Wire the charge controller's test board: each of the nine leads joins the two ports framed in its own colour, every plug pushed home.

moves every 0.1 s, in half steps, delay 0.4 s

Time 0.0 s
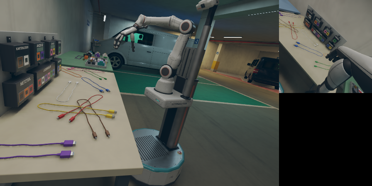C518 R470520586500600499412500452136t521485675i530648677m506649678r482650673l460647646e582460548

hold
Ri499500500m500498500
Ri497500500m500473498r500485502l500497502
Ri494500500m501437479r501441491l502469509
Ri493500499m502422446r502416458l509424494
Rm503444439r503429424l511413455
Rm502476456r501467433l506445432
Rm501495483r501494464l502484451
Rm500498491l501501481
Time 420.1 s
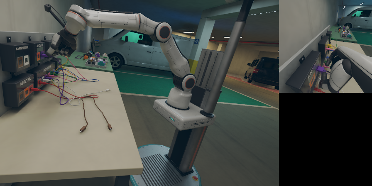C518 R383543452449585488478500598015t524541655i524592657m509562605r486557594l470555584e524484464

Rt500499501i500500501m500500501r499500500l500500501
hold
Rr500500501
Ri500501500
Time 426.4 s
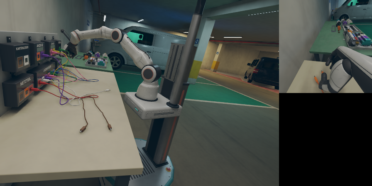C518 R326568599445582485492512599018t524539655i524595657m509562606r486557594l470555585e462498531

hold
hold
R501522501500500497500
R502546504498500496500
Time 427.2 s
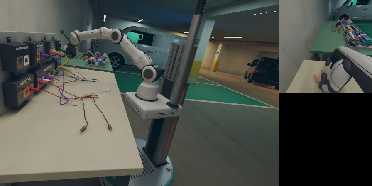C518 R326571599446583485492512599018t524539655i524595657m509562606r486557594l470555585e461499531

R503500500
hold
hold
hold
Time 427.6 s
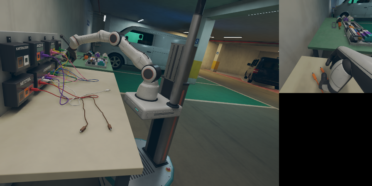C518 R326580599448584484492514599018t524539655i524595657m509562606r486557594l470555585e458504533

hold
R485524508
R468548514
R472556512
R483536506
R494524503
R500522500
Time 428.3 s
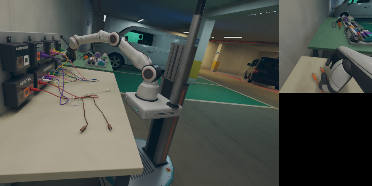C518 R325581600448584484492514599018t524539655i524595657m509562606r486557594l470555585e457507533

R503518500
R503514500
Ri500501500
R503508497
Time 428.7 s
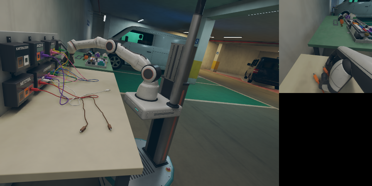C518 R320592602448584484492514599018t524539655i524595657m509562606r486557594l470555585e453518535

hold
Rt500504500i500499502
Rt500505500i500497502
Rt500505500i500497501
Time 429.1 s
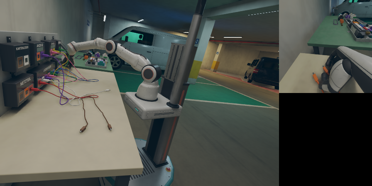C518 R320594602448584484492513599018t524538655i525593656m509562606r486557594l470555585e452519535

Ri500496501
Rt500502500i500496501
Rt500502500i500496501
Rt500503500i500496501
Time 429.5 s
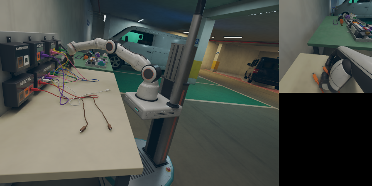C518 R320594602448584485492513599013t524542655i525591656m509562606r486557594l470555585e452519535

Rt500503500i500496501
Rt500504500i500496501
Rt500504499i500495500
Rt500502499i500498499m500500499r500500499
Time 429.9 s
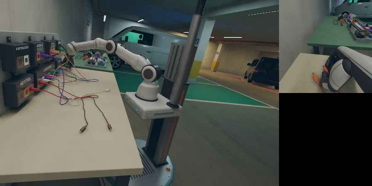C518 R320594602448584485492513599008t524545655i525586656m509562606r486557594l470555585e452519535

Rt501508495i501492495m500500496r500500496l501501497
Rt502514493i503487492m500499495l501501496
Rt502516492i503485492m500500495r500500496
Rt502516493i503484492m500500495r500500496l501501496
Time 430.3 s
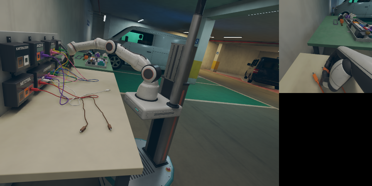C518 R320594602448584484492513599002t524549655i526581657m509562606r486557594l470555585e452519535

Rm500500495r500500496
Rt502516493m500500496r500500496l501501497
Ri503484491m500500496r500501496l500501497
Rm500500496r500501496l500501497
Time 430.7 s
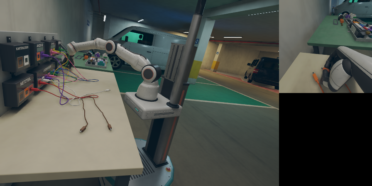C518 R320595602448584484492513599000t525551653i526580655m509562600r486557590l470556581e452519535

R501502499m500500496r500501496l500501497
R501492499m500501496r499501496l500501497
R503480500
R503466500t502515494i503485492m500502498r499502498l500501498
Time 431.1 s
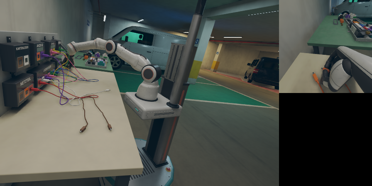C518 R320595602448584484492514599000t525551653i526579656m510562594r486558584l470558576e452519535

R507454501500502500500t501510496i502489494m500502498r500502498l500501498
R526434508t501506498i501493496m500501498r500502498
R546418516501504499500r500502498
R559410522i502492495
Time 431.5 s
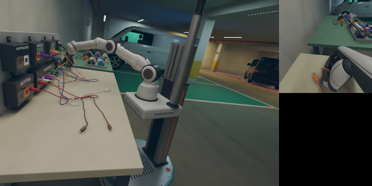C518 R320591602448584484492514599000t524551653i526579656m510563590r486559581l469559573e453518535

R562414522499504499500t502509496i502490494m500500501r499501500
R566416523499504499500t502511495i502488493l500500501
R570420522501504499500t502513495i502487493
R574428523500504497500t502515493i503485491
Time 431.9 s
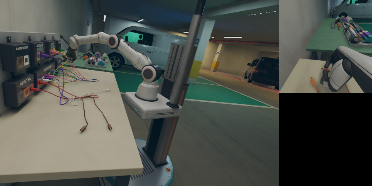C518 R328575605447584486495513599000t524551654i526579656m510564588r486561579l469560571e459505534

R577432523t503516492i504484490
R583438523498502496500
R588442523498504496500t503517492i501482489
R591448523498504496500t504518492i492484491
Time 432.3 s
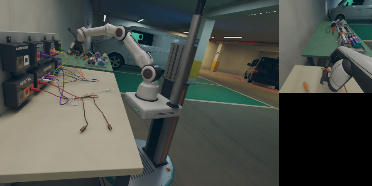C518 R342558610447584488498513599000t524551654i526579656m510564589r485562579l468560572e470489533

R594452523498504496500
R594458520498504496500t506519491i499483490
R595460521498504493500
R597460522498504493500
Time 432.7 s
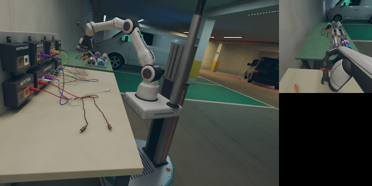C518 R361546615448585489501514599000t522552655i530578656m509564589r485562579l468560572e483478531

R597462522498506496500t506519489i499483489
R598464521500506497500
R597464520500504497500
R597462520498506496500
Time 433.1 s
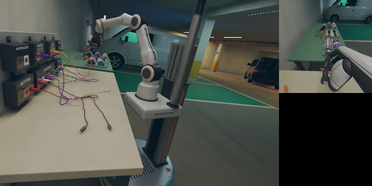C518 R379538620450586490504514599000t523552655i531577656m509564589r485562579l468560572e492471528

R597462520498506496500
R597462520500506497500
R598462518501506499500
R597462517501506499500
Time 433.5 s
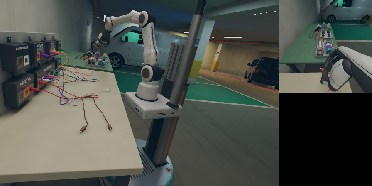C518 R400530624450586491508514599000t525551656i528577656m509564589r485562579l468560572e504465523

R597462517501508499500
R597462517501508499500
R598462515504508498500
R598464515504508498500
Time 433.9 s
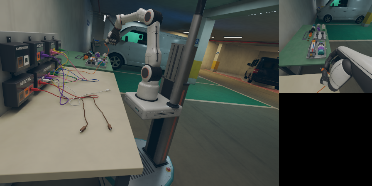C518 R421522629450586494513514598000t525551656i528577656m509564589r485562579l468560572e514461517

R598464515504510498500t504520488i501484490
R595464515504510498500
R597464514504510498500
R598468513504512498500
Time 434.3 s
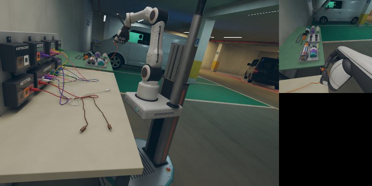C518 R442514633449586499519512598000t526551656i528577656m509564589r485562579l468560572e522459510

R597470511504514498500t503518490i499485490
R598468513504514498500t503520489i499483489
R597470511504514498500
R597470511504514498500i503485491
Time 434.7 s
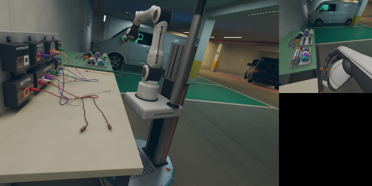C518 R466505637449586507527509596000t527551655i531577656m509564589r485562579l468560572e527458502

R597472511504516498500t502519489i502487492
R599470511506518497500t502518489i502487493
R598472510506518497500t502519489
R595474510506518497500t502521488i503485492
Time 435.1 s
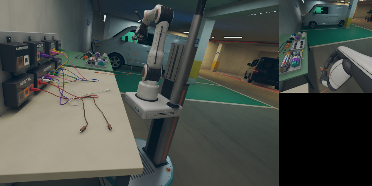C518 R485500640450585514536506593000t528551656i527577656m510564589r485562579l468560572e529458498

R592474510504518498500i501485491
R578478507503514497500i499483489
R558484505503512497500i494482486
R528490502
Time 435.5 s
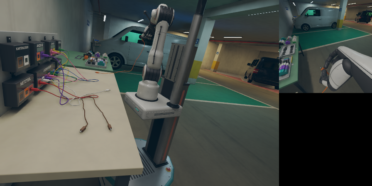C518 R510493644453585524549502587000t529552656i530577657m510564589r485562579l468560572e528458495

Rt506518490i499482487
Rt500515492i502485491
Rt500515493
R499500499
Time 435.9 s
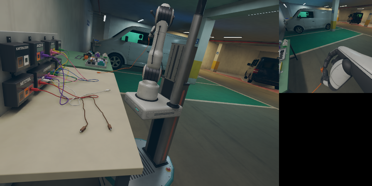C518 R523489645455584530556500583000t525553654i528578658m510564589r485562579l468560572e528458495

Rt500516492i502485491
Ri502485491
hold
Rt501514492m500500499r500500499l501500500
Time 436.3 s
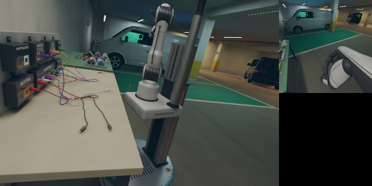C518 R523489645456585530556500583000t527558653i529573655m510564589r485562579l468560572e528458495

Rt500509495i502490494m500501496r500501497l500501498
Rt500504498i502495497
Rt499499499i501499499m500501496r500501497l500501498
Rt499496501i500503501m499500500r500501499
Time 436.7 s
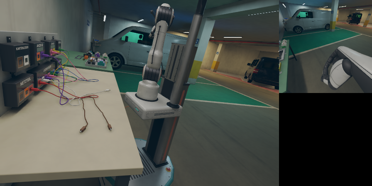C518 R524489646456585530556500583000t526559652i527573655m510564589r485562579l468560572e528458495

Rm500499505r500499503l501498503
Rm500498508r501498505l502497505
Rt500505498i501495497m500498509r501497507l502497506
Rt501512494i502488493m500499505
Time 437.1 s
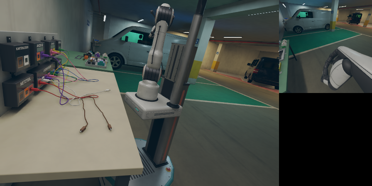C518 R523489646456585530556500583000t525556653i528574655m509565584r486562577l468561570e528458495

Rt502517491i503484490m500500501r499500500l500500501
Rt502513494i502488493m500500496r499501496l500501497
Rt502508496i502492496
Rt501502499i501498499m500501496r500501496l500501497
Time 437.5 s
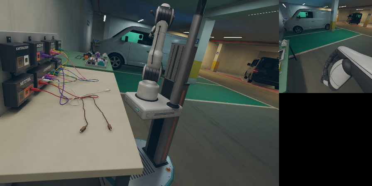C518 R523489646456585530556500583000t525556652i527574655m509563593r487559583l469558575e528458495

R499502499t500497501i500502501m500501496r500501497l500501497
R499508499t500496502i499504502r500502498l500501499e500510500
R499516499m500500502r500500502l501499502e500520500
R497522497t500502499i500498499m500499506r500499505l502498505e500526500
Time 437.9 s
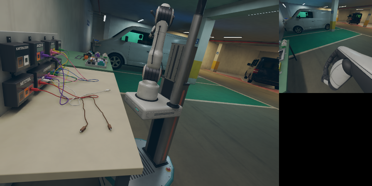C518 R523489646456585530556500583000t525557652i528573655m509563590r486560580l469559573e528458495

R498526496t501510495i502490494m500499506r500498505e500530500
R500534497t502517491i503483490m500499502r500500502l501500501e500536500
R499540499i502486491m500500498r500501498l500501499e500540500
R499544499t501509496i501492495m500501496r500501496l500501497e500542500
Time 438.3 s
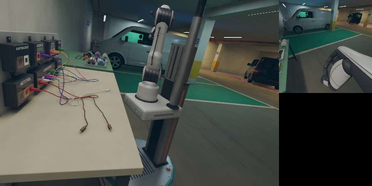C518 R523493646456585530556500583000t525554653i527576656m509564590r486560581l469558573e528462496

R497548497t501504498i501497498m500501496l500501497e500542497
R497550497t500499500i500501500m500501496r499501497l500501497e500542497
R499544499t500494502i499505502m500501496r499501497l500501497e500540500
R500538497m500500501r499501500l500500501e500540500
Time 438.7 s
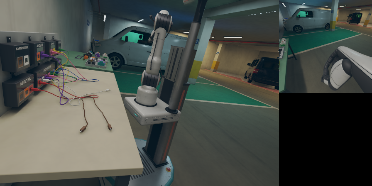C518 R524502646456585530556500583000t524558651i528573654m509563591r486561581l469559574e528471495

R500536497m500499505r500499504l501499504e500540500
R499538499t501505498i501495498m500498508r500498506l501498506e500540500
R499536499t502514494i502487493e500540500
R499538499t500501501i499500501m499499514r501497512l501497510e500540500
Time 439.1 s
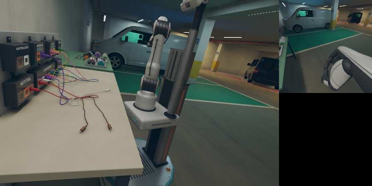C518 R524512645456585530556500583000t524553653i527577656m509564587r486561578l468560571e528480495

R499538499t500498503i499503503e500540500
R499536499r500499508e500540500
R497538497t500501501e500540500
R497540497t500503500e500540500
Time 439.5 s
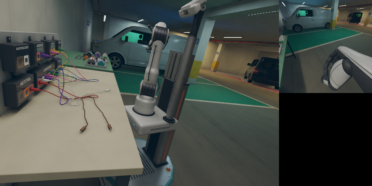C518 R524521646456585530556500583000t525557652i528573655m509562597r486558586l469557578e528489495

R499538499t500502498i500499498m500500499e500540500
R500540497t501509495i501492494m500500496r500500496l501501497e500540500
R500540497t502515491i502485490m500499495l501501496e500540500
R499538499t502516491i503485490m500500495r500500496e500540500
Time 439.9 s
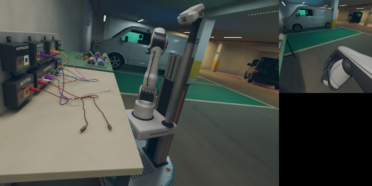C518 R523530646456585530556500583000t524556654i527576657m508562606r486557594l469555585e528497495

R499536499t502511494i501489493m501500495r500500496l501501496e500540500
R499536499t501506497i499494496m501500496r500500496e500540500
R499538499t501501499i501499499m500500496r500501496l501501497e500540500
R499538499t500496501i499503501m500500496r500501496l500501497e500540500
